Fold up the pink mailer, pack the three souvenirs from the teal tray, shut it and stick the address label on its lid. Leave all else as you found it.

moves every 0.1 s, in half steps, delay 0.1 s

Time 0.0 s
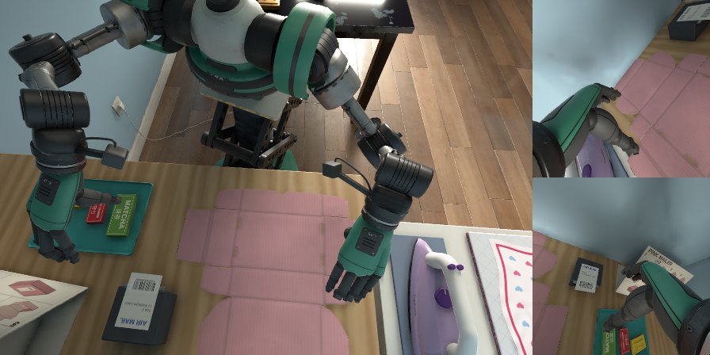C562 R423619288500600501459500409096t515488623i521606624m504606625r487607622l472604602e381599372 L537640279500600499542501591096t515512623i521394624m504394625r487393622l472396602e574651354

hold
R499492502e499486504 L499492502
R501476503e500458511 L499476502e503478503
R501456503497500501500e505432517 L501460503e506458506
R502444505e506422519 L503448503497500501500e506446506
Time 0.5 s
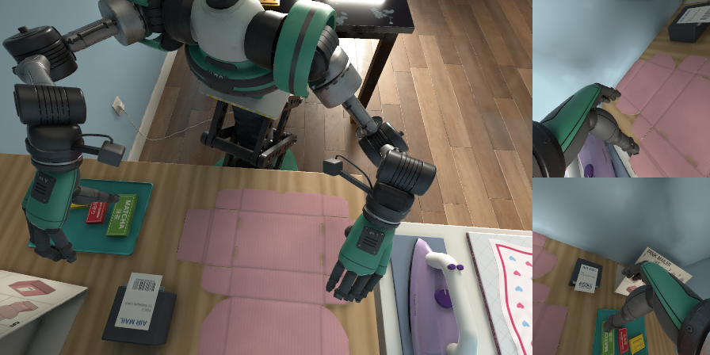C562 R423614288499600500459500409096t515488623i521606624m504606625r487607622l472604602e382591374 L537635279500600499542501591096t515512623i521394624m504394625r487393622l472396602e575646354

R501446504e509428516 L501448503e507446505
R500452500e510436512 L500452500500500500500e506448502
R499462496e509444510 L499460497e503452503
R499466496e509448510 L499464497e504454506
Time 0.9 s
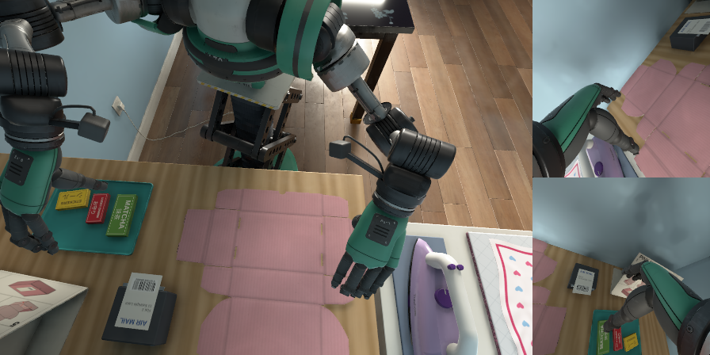C562 R423604288499600500459499409096t515488623i521606624m504606625r487607622l472604602e383579377 L538626279499600498542502591096t515512623i521394624m504394625r487393622l472396602e576637355

R498476499501500498500e507452511 L498474499e503460510
Re502466507 Le500474511
R498500499 L500500500500500500500
hold
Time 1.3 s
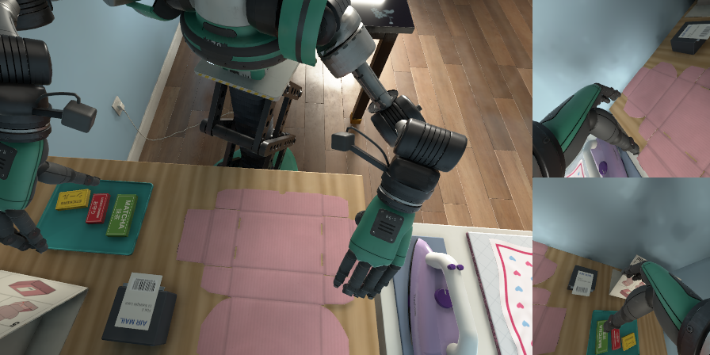C562 R423600288500600500459500409096t515488623i521606624m504606625r487607622l472604602e384569379 L537621279500600499542501591096t515512623i521394624m504394625r487393622l472396602e576629357

hold
hold
hold
B497501506
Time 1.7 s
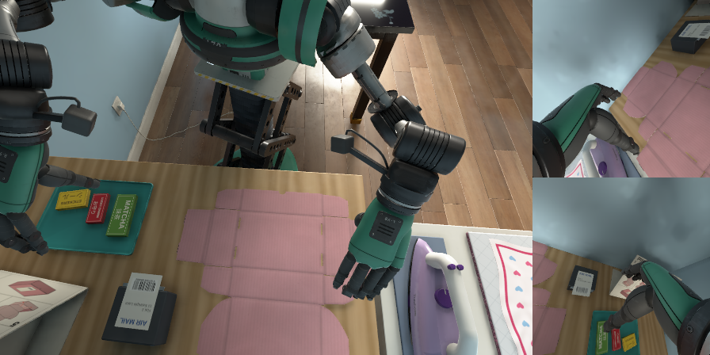C562 R423601287500600500459500409096t515488623i521606624m504606625r487607622l472604602e384570379 L537622278500600499542501591096t515512623i521394624m504394625r487393622l472396602e576629357

B491503519
B485505534
L507498505500500500500 B479507547
B473509557
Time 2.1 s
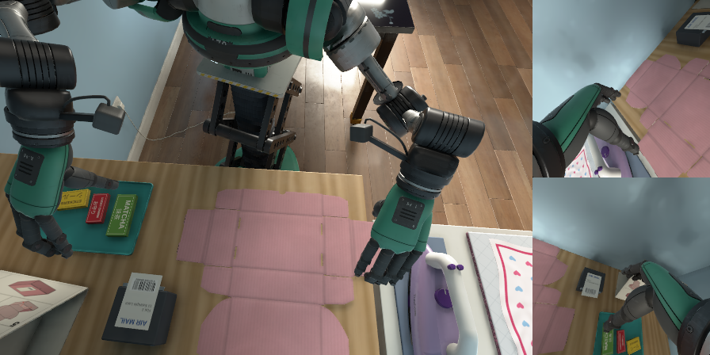C562 R439601287500600500467500405096t515488623i521606624m504606625r487607622l472604602e393570375 L554622288500600499534501594096t515512623i521394624m504394625r487393622l472396602e586629370

B469510566
B467510571
B466510574
B465510574
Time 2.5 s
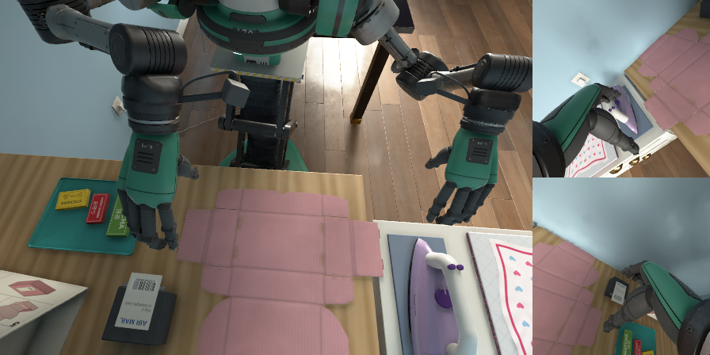C562 R477601293500600500488500401096t515488623i521606624m504606625r487607622l472604602e413570369 L589622318500600499514501599096t515512623i521394624m504394625r487393622l472396602e603629404

B467509571
B470509564
R496498501500500500500 B475508555
B480507543
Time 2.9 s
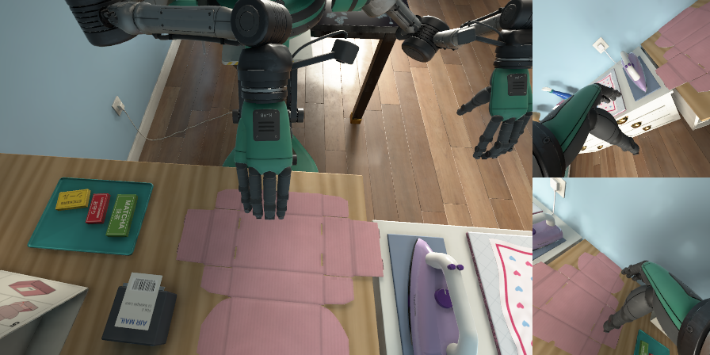C562 R508600304500600500505500400096t515488623i521606624m504606625r487607622l472604602e429570368 L614622349500600499496501600096t515512623i521394624m504394625r487393622l472396602e611629432

B487504530
B493502516
hold
R498502495
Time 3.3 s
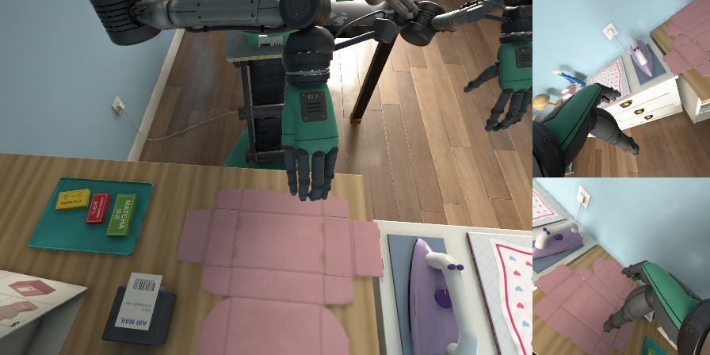C562 R519600310499600500513500401096t515488623i521606624m504606625r487607622l472604602e439569368 L622622363500600499488501599096t515512623i521394624m504394625r487393622l472396602e614629450

hold
hold
hold
hold
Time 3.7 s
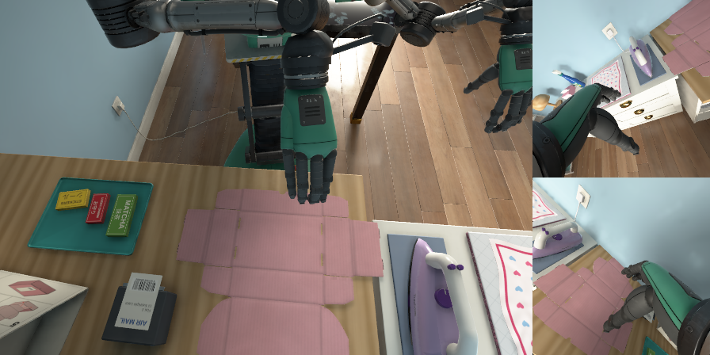C562 R519601310500600500513500401096t515488623i521606624m504606625r487607622l472604602e439569368 L622622362501600499488501599096t515512623i521394624m504394625r487393622l472396602e614629449

hold
hold
hold
R504500501501500498500
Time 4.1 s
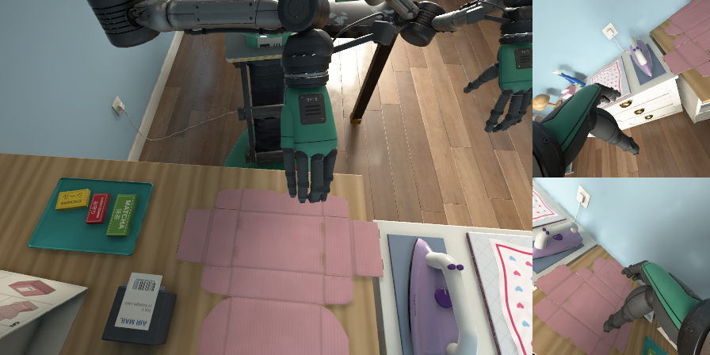C562 R519601310500600500513500401096t515488623i521606624m504606625r487607622l472604602e439569368 L622622362501600499488501599096t515512623i521394624m504394625r487393622l472396602e614629449

R509504503503500492500
R519508507503498486500
R529512508506498479500
R538512512510498472500e494514498
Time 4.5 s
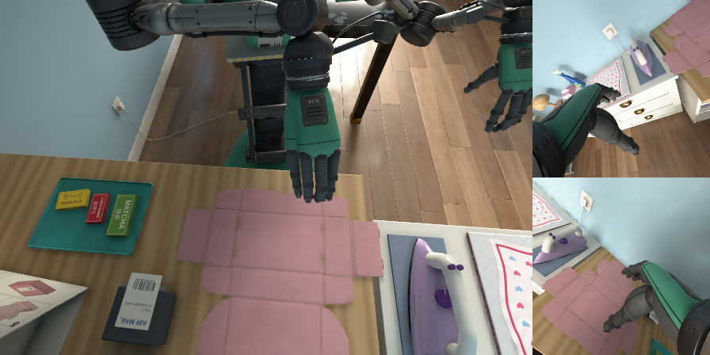C562 R524602311509600503514502401096t515488623i521606624m504606625r487607622l472604602e438572367 L622622362501600499488501599096t515512623i521394624m504394625r487393622l472396602e614629449

R547512517513498464500e490516498
R554512522515498459500e488524498
R559510525520498452500e489536496
R562498529523500442500e482538498
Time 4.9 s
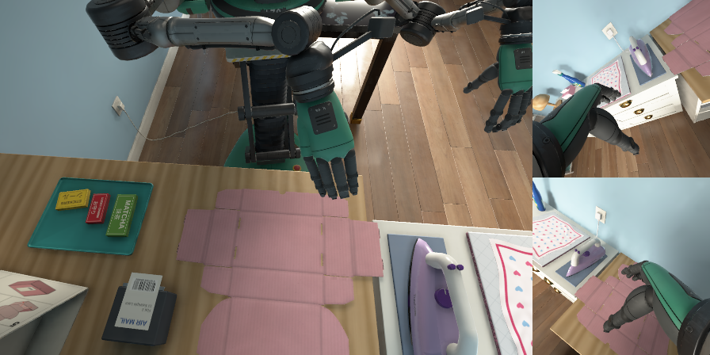C562 R536604316538591515517509402096t515488623i521606624m504606625r487607622l472604602e437577367 L622622362501600499488501599096t515512623i521394624m504394625r487393622l472396602e614629449

R562490533529504436500e479542499
R560478534535506432500e481544500
R554464532539508427500e478546503
R545450529545510423500e479552505
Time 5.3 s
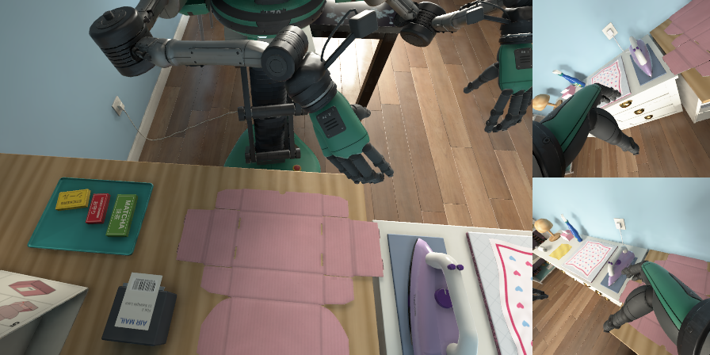C562 R551599324576557531520524405096t515488623i521606624m504606625r487607622l472604602e433586367 L622622362501600499488501599096t515512623i521394624m504394625r487393622l472396602e614629449

R530436524551510418500e476554508
R511428510557512414500e475556510
R488422498562514412500e474558514
R466420483564514410500e472560518
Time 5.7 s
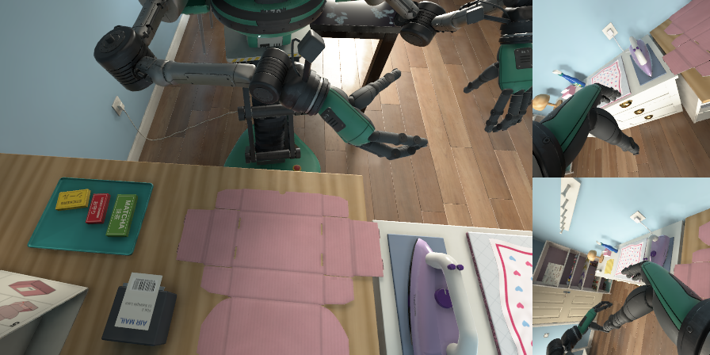C562 R555584327594498534531543415096t515488623i521606624m504606625r487607622l472604602e429594368 L622622362501600499488501599096t515512623i521394624m504394625r487393622l472396602e614629449

R439422468567516407500e474558520
R415436452571516404500e472560524
R393448442571516402500e473556527
R379464435571516402500e480554527
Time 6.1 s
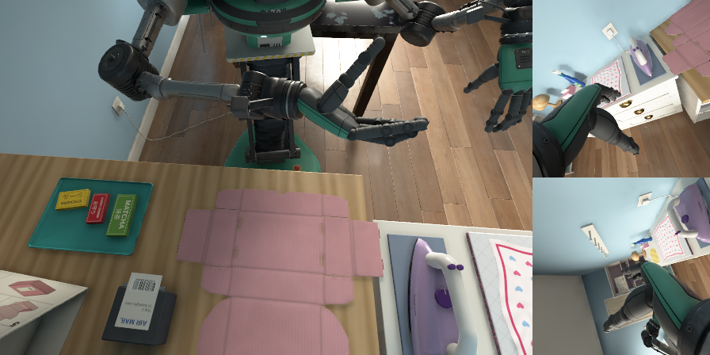C562 R540566318570428503556552435096t515488623i521606624m504606625r487607622l472604602e423606372 L622622362501600499488501599096t515512623i521394624m504394625r487393622l472396602e614629449

R376470430570514400500e495544519
R397474425569514397500e522528504
R441474428568512406500e554508486
R490482439565508421500e575488474
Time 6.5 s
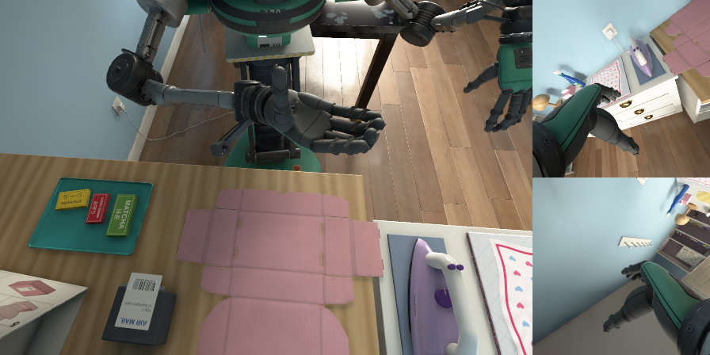C562 R513558298498414448583527451096t515488623i521606624m504606625r487607622l472604602e425615375 L622621362501600499488501599096t515512623i521394624m504394625r487393622l472396602e614629449

R527492454564504436500e585474471
R543508469567502445500e583468475
R539528480571502451500e575468480
R511554483577506447500e555476488
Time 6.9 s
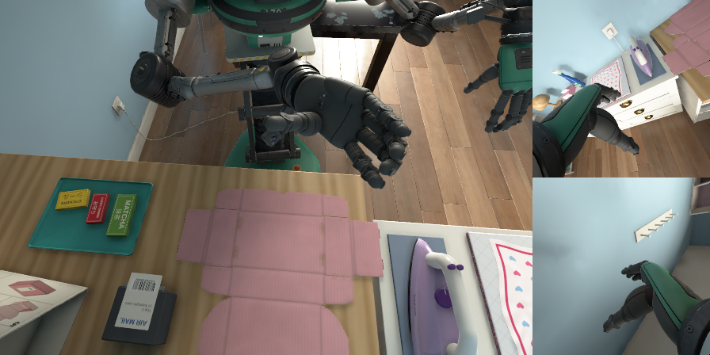C562 R518560289469450419589513457096t515488623i521606624m504606625r487607622l472604602e438611370 L622622362501600499488501599096t515512623i521394624m504394625r487393622l472396602e614629449

R459586479584518437500e525490496
R396618475591534424500e492510504
R350648480590548416500e464530512
R338658495584556413500e449542518
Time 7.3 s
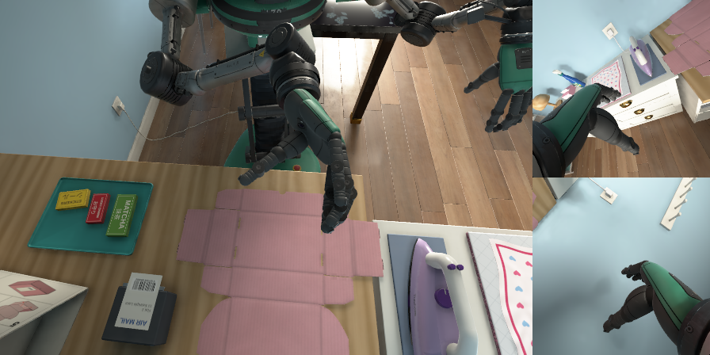C562 R499590284446537424580497441096t515488623i521606624m504606625r487607622l472604602e441611370 L622622362500600499488501599096t515512623i521394624m504394625r487393622l472396602e614629449

R352650515576558419500e449544522
R374632531568558429500e454540526
R393610542560556439500e459534526
R409590546554554449500e463528525
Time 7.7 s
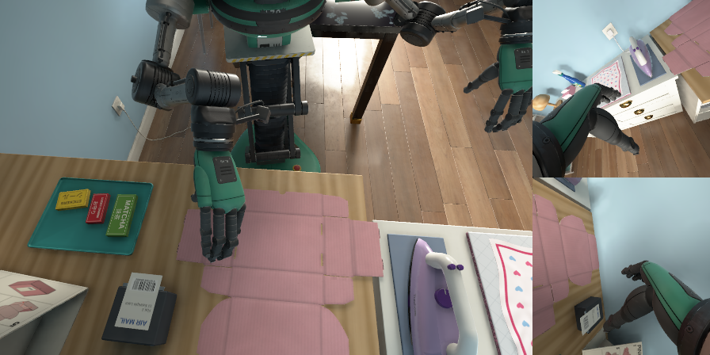C562 R474618290458587473551499414096t515488623i521606624m504606625r487607622l472604602e433618374 L622621362501600499488501599096t515512623i521394624m504394625r487393622l472396602e614629449

R424574547547548459500e467524522
R436554543539542467500e472520520
R448542539533534474500e476518519
R461530533526528480500e482512515
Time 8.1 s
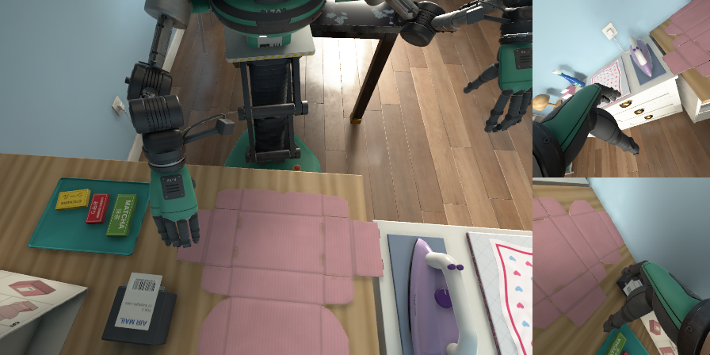C562 R458634303486597518520520404096t515488623i521606624m504606625r487607622l472604602e424625380 L622622362501600499488501599096t515512623i521394624m504394625r487393622l472396602e614629449

R470520525520522486500e485508512
R481512517512514490500e489506507
R490506509506506496500
hold
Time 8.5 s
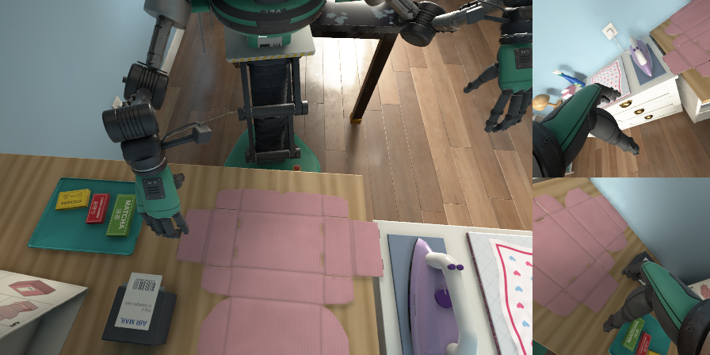C562 R454637307497596529511529405096t515488623i521606624m504606625r487607622l472604602e422626382 L622622362501600499488501599096t515512623i521394624m504394625r487393622l472396602e614629449

R500498500500500500500
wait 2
Lt502499500i500499499
Lt527482502i501494497m500494499r500498500
Lt554452492i503477488m500480496r499489496l498497498
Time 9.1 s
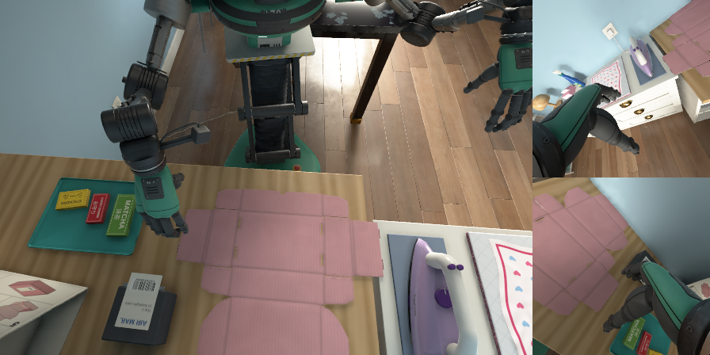C562 R454637307497596529511529405096t515488623i521606624m504606625r487607622l472604602e422626382 L622622362501600499488501599096t517511623i521394624m504394625r487393622l472396602e614629449

Lt556425473i504470481m500466488r497476488l495493495
Lt524412456i504474480m500467484r496472483l491486489
Lt488429459m500479486l490484486
Lm501490491r498490492l493489489
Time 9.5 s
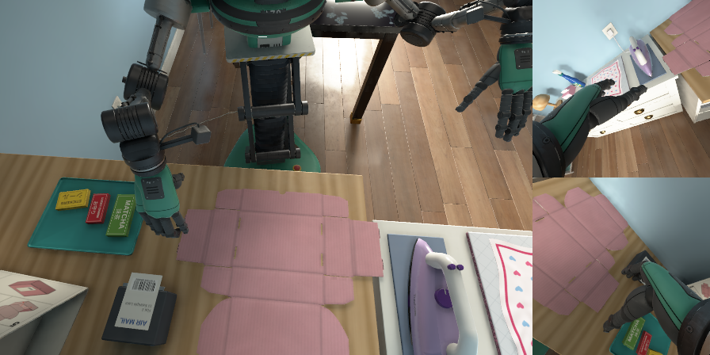C562 R454637307497596529511529405096t515488623i521606624m504606625r487607622l472604602e422626382 L622622362501600499488501599049t579423590i526363604m504356612r484366608l465386596e614629449

Li501495495m501492492r499492492
Lt493495497l499500499
Rt502501500i500501499 Lt496498499m500497497l500499499
Rt527518502i501506497m500506499r500502499 Li500499498l499497496
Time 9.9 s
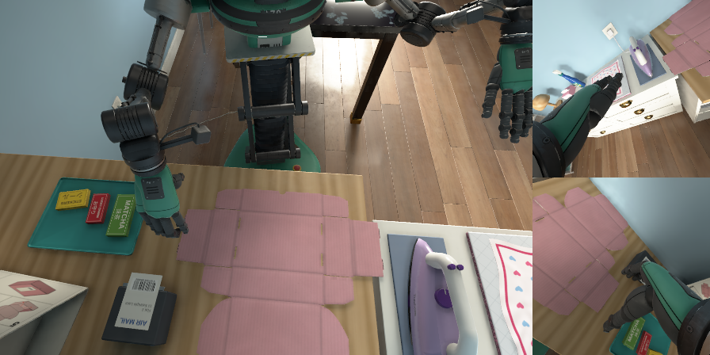C562 R454637307497596529511529405096t516488623i521606624m504606625r487607622l472604602e422626382 L622622362501600499488501599030t556397575i527356597m505347602r483356598l461382591e614629449

Rt554548492i503523488m500519496r499511496l498503498 Lt499499500i500499498l499497496
Rt556576473i504530481m500534487r497525488l495507495 Ll499497497
Rt524588456i504526480m500533484r496528484l491514489 Li500499498l499497496
Rt488571459m500522486l490516486
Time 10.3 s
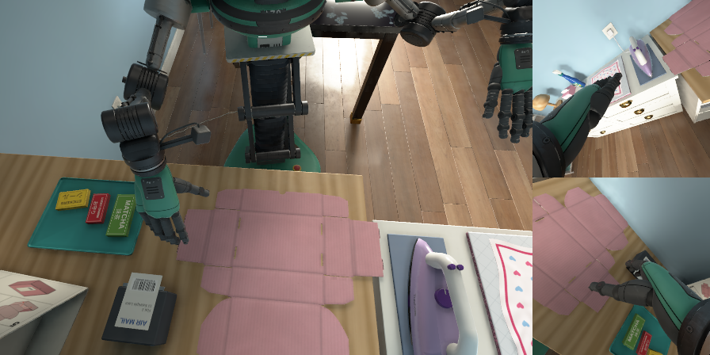C562 R454637307497596529511529405070t578547608i524631609m504634617r486625614l469607600e422626382 L622622362501600499488501599029t556396575i526358599m505347602r483356598l460380589e614629449

Rm501510491r498510492l493511489 Lt501500500l500498497
Ri501505495m501507492r499508492
Rt492505498m500505495r499506493l499501499 Lt501500500
R500514500 L486502493502502501500t499500500
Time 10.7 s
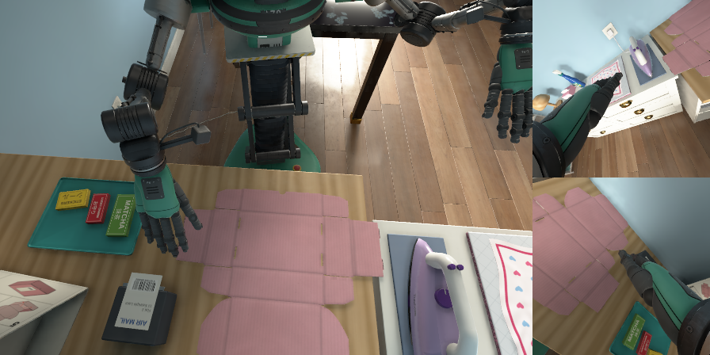C562 R454637307497596529511529405030t558603575i527643597m505652603r483643599l461619590e422626382 L622622362501600499488501599029t557397575i526359600m505347602r483356598l461380589e614629449

R500546500i500501498 L450506473506508500500
R500574500t499501499i500501498 L420510456513514498500t499500500
R498586499l500500499 L409514450515516499500
R499586497i500501498 L408514450513516500500
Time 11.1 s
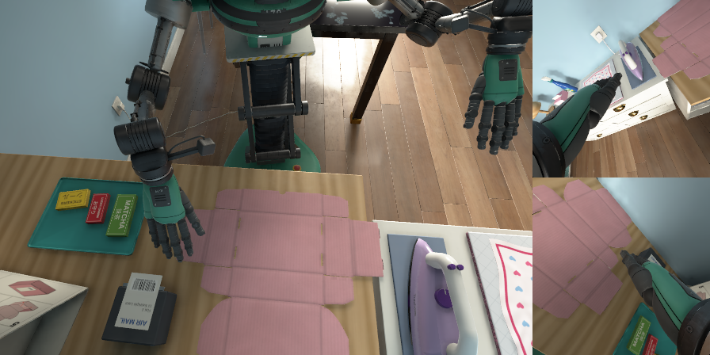C562 R454650307497596529511529405029t556604574i526642599m504653602r482645597l461620589e421631386 L608624355502600507497493600029t555396575i526359600m505347602r483356598l461380589e617625442

R500584500500502500500 L408514450513516500500
R501584503l500503496 L409512450513518500500
R500584500 L409512450513518500500
R500572500 L406512449513516500500e465492419
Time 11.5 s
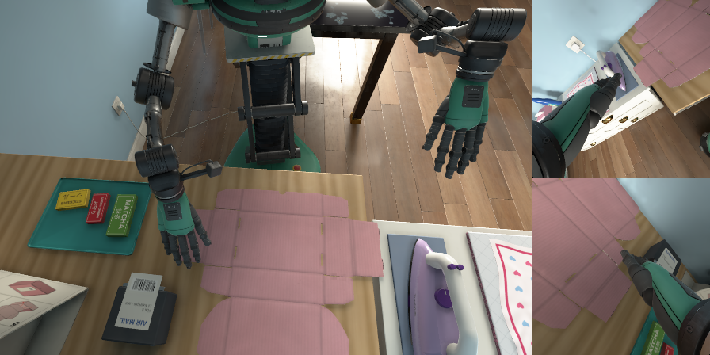C562 R454666307497596529510530405028t556604574i526641600m504653602r482645597l461619590e421636390 L591626346503599516508484598029t555396575i526359600m505347602r483356598l461380589e615622430

R500538500l499501498 L406514449513516500500e462488423
Rl499504495 L412516449513514500500
Rl499504495 L421522448510514502500
L436530441508512501500
